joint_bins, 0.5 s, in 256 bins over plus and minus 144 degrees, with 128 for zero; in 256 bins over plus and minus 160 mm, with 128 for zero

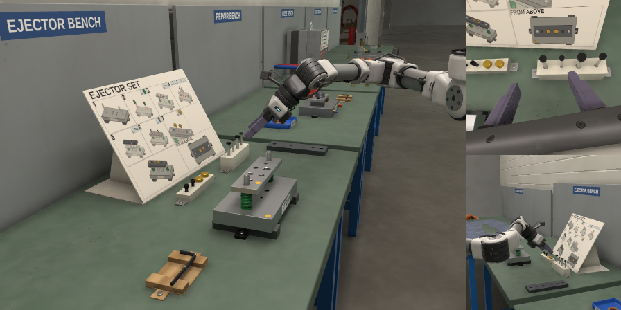R joints 48 91 -84 126 -123 68 60, 758 166 119, 65 30 -70, 42 -91 0, 70. Torso joints 612. Base. Camera 158 1130 435, 54 -78 -32, -83 -56 -2

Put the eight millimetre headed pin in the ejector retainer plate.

124 127 127 121 127 126 126 56 128 128 128 128
